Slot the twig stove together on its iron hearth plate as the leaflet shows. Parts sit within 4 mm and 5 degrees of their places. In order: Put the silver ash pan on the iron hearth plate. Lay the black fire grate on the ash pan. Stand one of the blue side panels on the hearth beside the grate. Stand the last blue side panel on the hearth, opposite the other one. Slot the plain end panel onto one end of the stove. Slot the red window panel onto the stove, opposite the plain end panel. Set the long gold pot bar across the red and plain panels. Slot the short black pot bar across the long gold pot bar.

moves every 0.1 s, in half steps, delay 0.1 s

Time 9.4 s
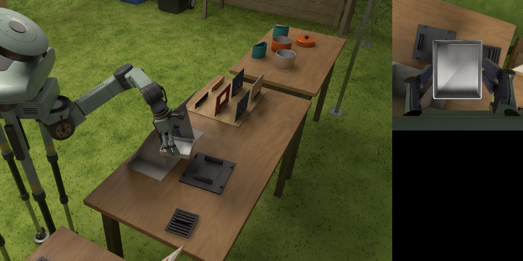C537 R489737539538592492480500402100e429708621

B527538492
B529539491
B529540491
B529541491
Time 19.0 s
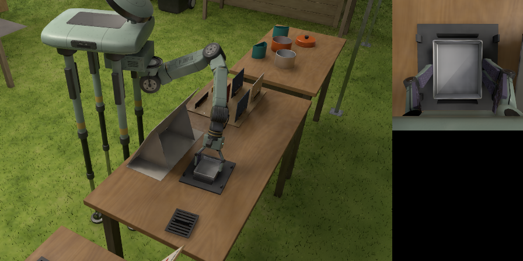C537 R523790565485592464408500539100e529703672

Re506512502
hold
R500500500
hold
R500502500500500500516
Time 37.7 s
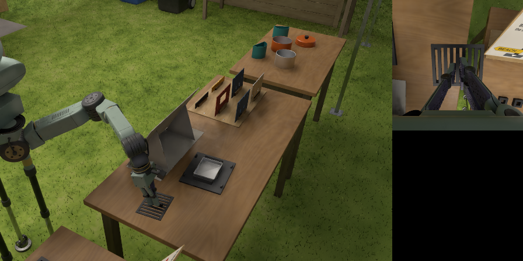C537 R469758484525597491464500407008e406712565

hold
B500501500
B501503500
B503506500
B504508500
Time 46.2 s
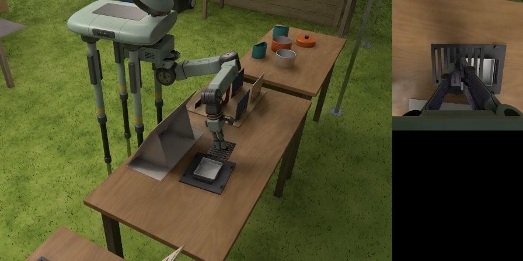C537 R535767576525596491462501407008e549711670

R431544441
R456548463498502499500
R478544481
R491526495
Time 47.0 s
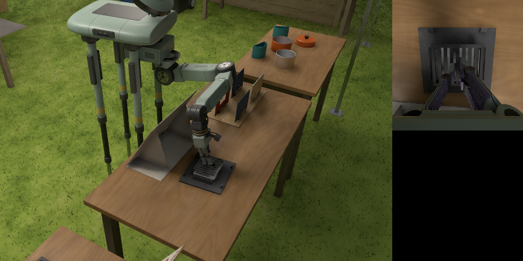C537 R522780565524597490461500408008e544717654

R500498500
R500502500
R502514501501500498500
R501522502
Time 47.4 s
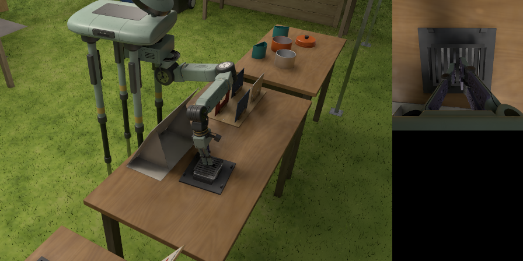C537 R522781565524597490461500408008e544717654

R499522502
R500514500
R500506500
hold
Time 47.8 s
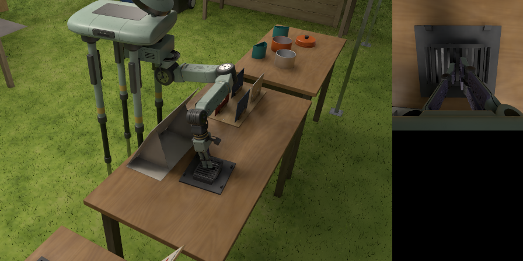C537 R522785565524596490461500408008e544719653

hold
R500502500500498500516
hold
R500502500500500500500
R500500500
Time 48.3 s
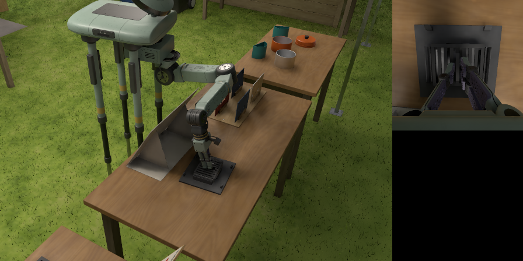C537 R522785565524596490462500408021e544719653

hold
hold
R500484500
R500456500
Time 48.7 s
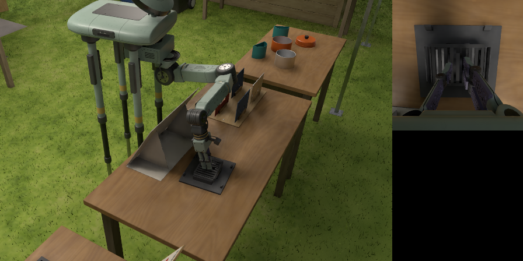C537 R522785565524597490462500408024e544719653

R519438505500500500510
R554440515e512482532
R581448523e519488543
R586454526
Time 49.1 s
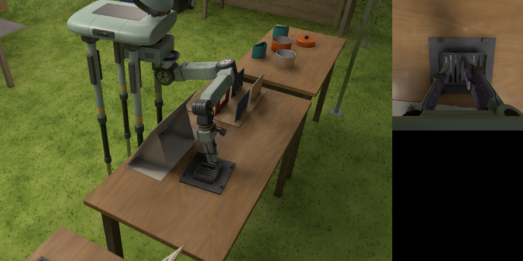C537 R530772567524596490461500408034e545715657

R584454526
R589452525
R589454525
R586456526
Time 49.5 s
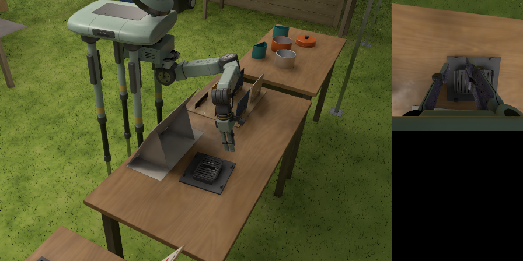C537 R549762573524597490461500408034e548712667

R576458524
R560466517
R537480510
R513494504
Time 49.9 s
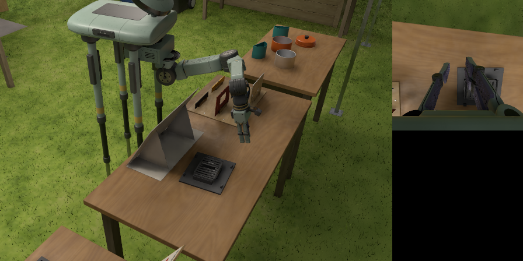C537 R564754577524597490461500408034e549710672

hold
hold
B497499500
R500500500 B488497500
B475493500
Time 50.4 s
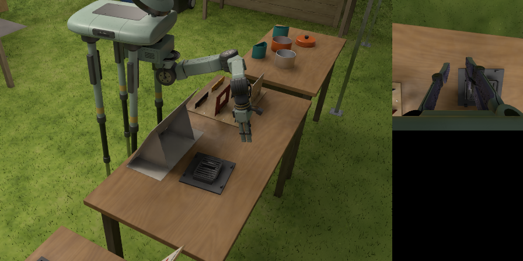C537 R564754578524597490462500408034e547709673

B462489500
B453485500
B446483500
B443483500
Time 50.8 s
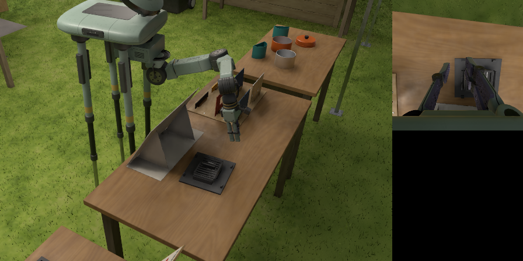C537 R546753578524597490462500408034e527709673

B443483500
B445484501
B452486501
B461488500
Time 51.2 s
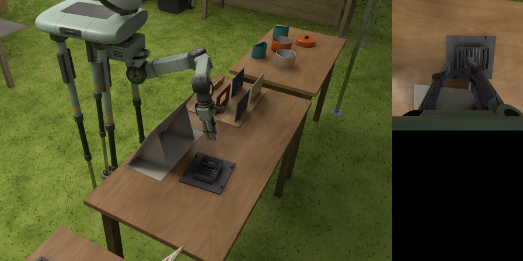C537 R523753579525596490462501408034e507709674

B472491500
B485495500
hold
hold
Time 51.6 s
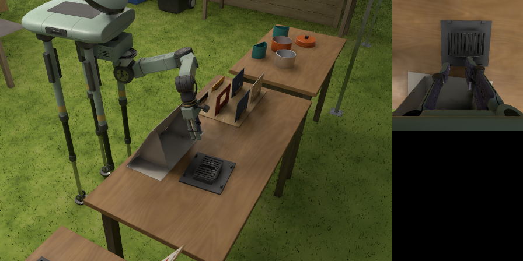C537 R509753580525596490462501408034e493709675

R509476513500494500500 B500500500
R517448530500488500500
R530448556500478500500
R545468577500470500500
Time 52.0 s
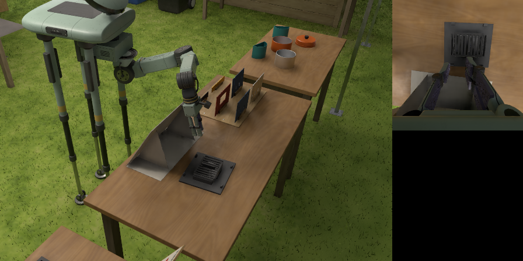C537 R512746584525596492468500405034e493705679

R552488587500466500500
R554494590501464498500
R555498592501462498500
R553500592500462500500
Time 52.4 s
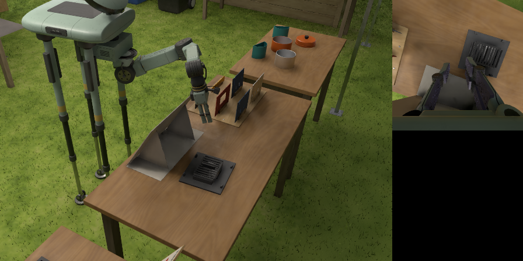C537 R523743604527596498494500400034e494702694

R555502592500462500500
R554500588502464501500
R555502591502464501500
R555504591501462498500
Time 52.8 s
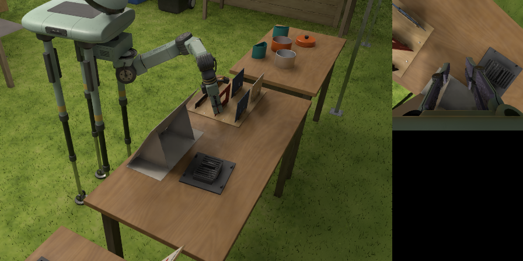C537 R533744621527596505519500402034e494702704

R555504591501462498500
R556502589502464501500e498508537
R557502587502464501500
R557504585501464498500
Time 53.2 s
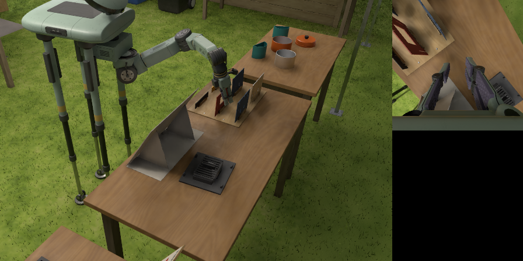C537 R546744641525596513546500411034e493702714

R558504589501462498500
R558504587502464499500
R559506585502466499500
R558510583501464498500
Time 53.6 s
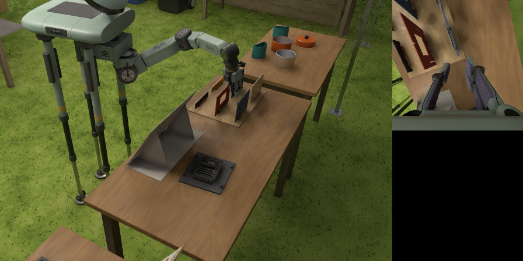C537 R560745663520596521571500430034e492704720

R556522580501466498500
R552534575502468499500
R535544552502478501500
R518542526500490500500
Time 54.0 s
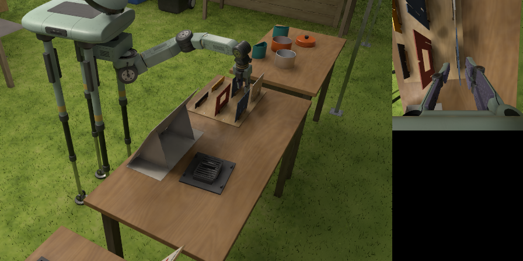C537 R571750679515596525585500448034e494707720

R507528510501496498500
hold
hold
hold
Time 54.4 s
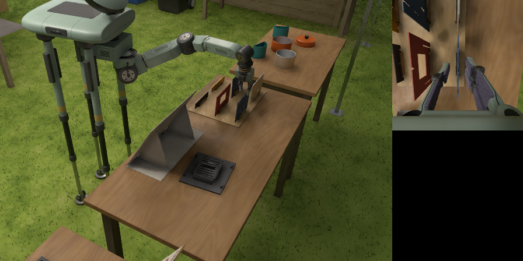C537 R573756682514596526588500452034e495710722

R497520497
R495538496
R496548499
R498544499
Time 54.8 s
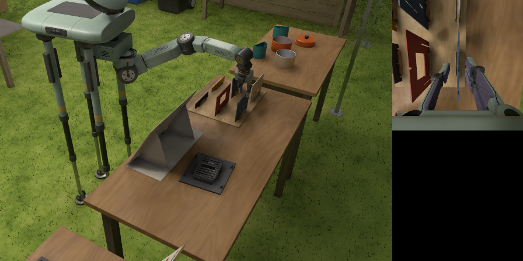C537 R573760682514596526588500452034e495712723

R498536499
R499526498
R500512500
hold
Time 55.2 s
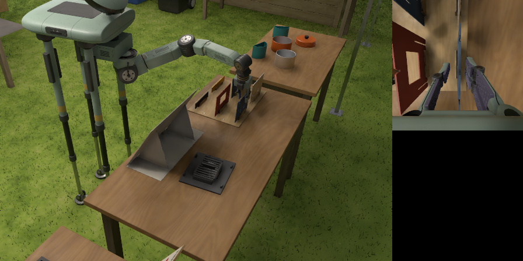C537 R572768681514596526588500452034e496715725

hold
R500500500500500500466
hold
hold
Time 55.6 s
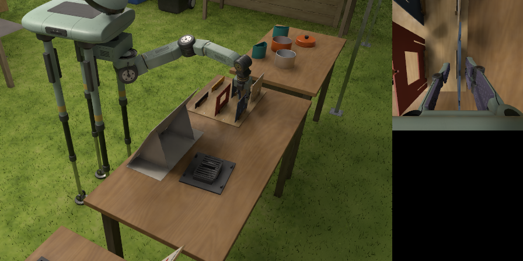C537 R573768682514596526588500452033e496715725

hold
hold
hold
hold
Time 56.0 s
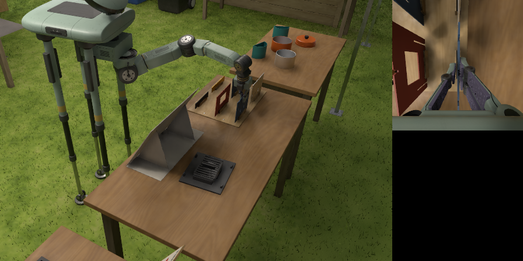C537 R573768682514596526588500452003e496715725

hold
R500486500
R500462500
R500444500
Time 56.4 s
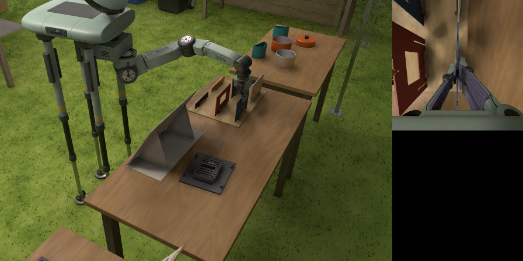C537 R573768682514596526588501452003e496715725

R498442499
R499460498
R501480498
hold
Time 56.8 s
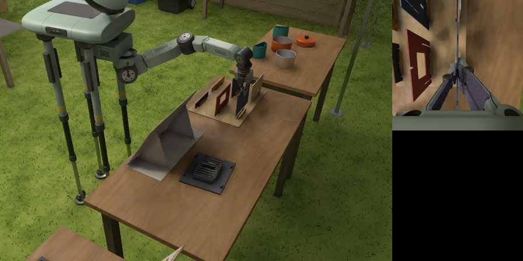C537 R572757681514596526588500452003e495710722

R499498502
hold
hold
R493470488498506499500
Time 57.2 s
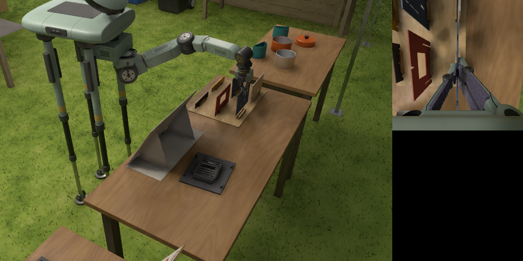C537 R573757682514596526588500452003e494710722

R485444473500512500500
R471438448501520498500
R459452426501528498500
R452468414500534500500
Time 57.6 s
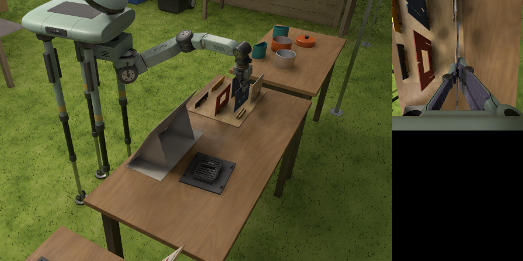C537 R569748676516596524583500445003e493706720

R449480409499538502500
R449486407500538500500
R451488407500536500500
R451490409500534500500
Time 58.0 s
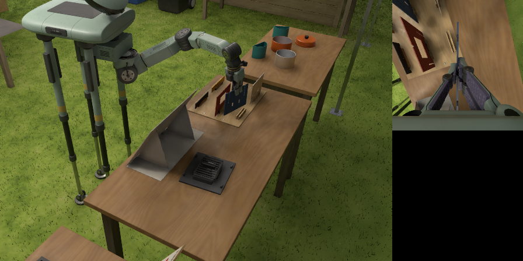C537 R559744656523595519565500424003e492702716

R453492410500534500500e508504465
R453492408500534500500e508506458
R454494406500532500500e505502454
R452494403500532500500e502500449
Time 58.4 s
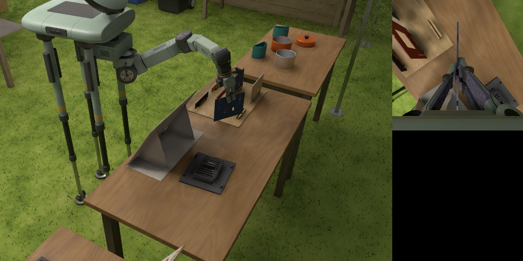C537 R547742633527595512540500408003e494702705

R456494406498532499500e501500446
R458496405498532499500
R459496403500530500500
R461498404500528500500
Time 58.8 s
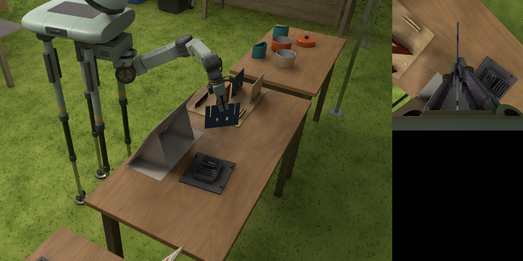C537 R537742612530595505516500401003e494703691

R463498404498528499500
R464498400498528499500
R465500403500526500500
R466500401500524500500
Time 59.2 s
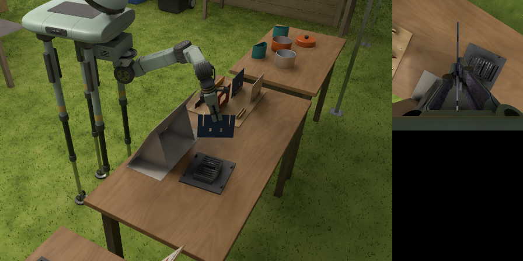C537 R530742593530595499498500400003e492704679

R468500400499524498500
R470500402499524498500
R468504401498526499500
R469508404498524499500
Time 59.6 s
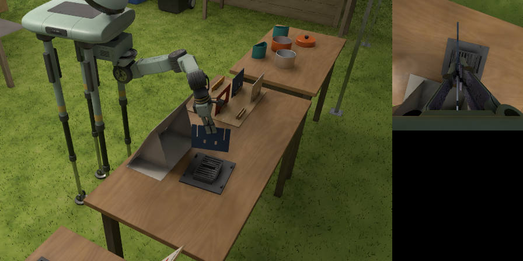C537 R523743571529595494479501402003e485707660

R472512409499522498500
R477516427499518498500
R485518450500512500500
R496510478
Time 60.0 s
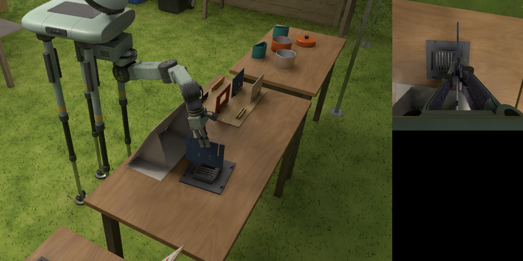C537 R517746552528595489463500407003e474712642

hold
R501496502499500498500
hold
R500496500500500500500
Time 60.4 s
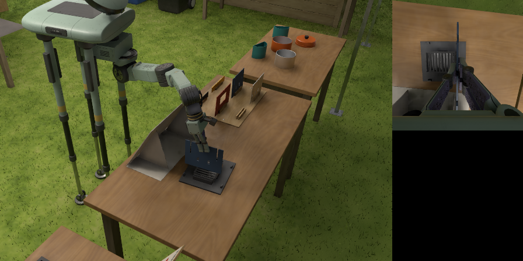C537 R516748549528595488461500408003e472713639

hold
hold
R499500502
R502516501
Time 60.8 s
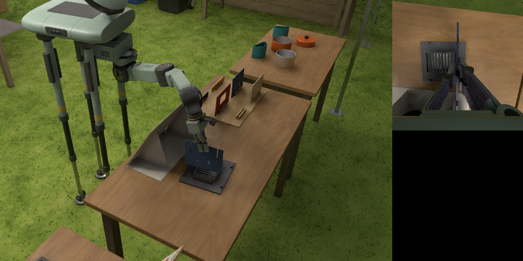C537 R516748548528595488461500408003e472713639

R502546499
R502560499502500501500
R500540500
R499510502
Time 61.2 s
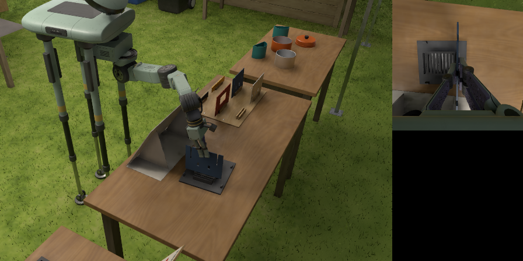C537 R517757548528595489461501408003e475717640

hold
hold
hold
R498496499
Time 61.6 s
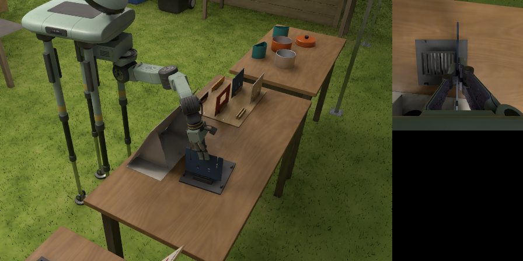C537 R517759548528595489461501408003e476718640

Re493482502
Re489468503
Re487468503
Re487472501
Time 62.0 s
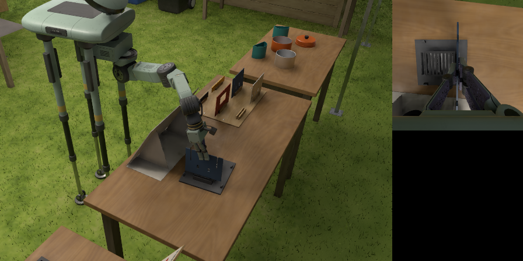C537 R517759548528595489461501408003e474715641

Re485472500
Re482474497
Re480474496
Re480476496
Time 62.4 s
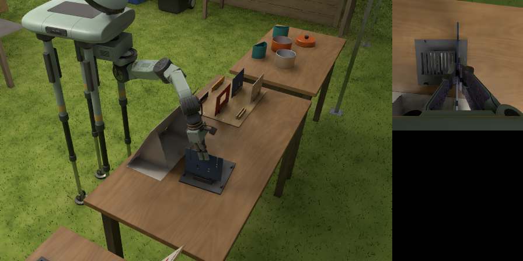C537 R517759548528596489461501408003e470708640

Re481478495
Re481482495
hold
hold
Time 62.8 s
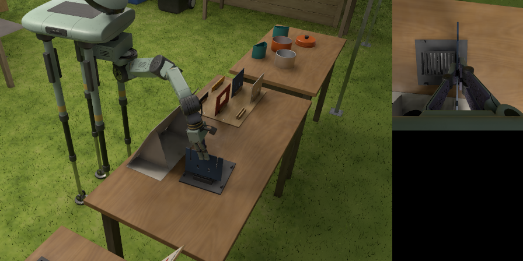C537 R517759548528595489461501408003e467704639

R499506502
R499516502
R499520502502500501500
R500520500
